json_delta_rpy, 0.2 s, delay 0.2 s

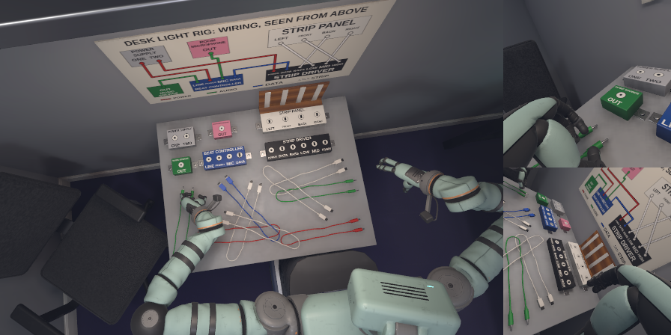R 419 -168 256, 0 0 -100, 82 57 0, 81, tips 13 -10 103, 18 89 104, 3 90 105. L 474 435 58, 44 -15 -88, -33 -94 0, 11, tips 15 -22 90, 14 -56 92, 5 -36 62. Base. Camera 355 237 1150, 17 -1 -99, -14 -99 -2

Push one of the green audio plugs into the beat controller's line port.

{"left": {"position": {"x": 0.3, "y": 6.2, "z": -5.9}, "rotation": {"roll": -0.3, "pitch": -0.9, "yaw": 1.3}}}
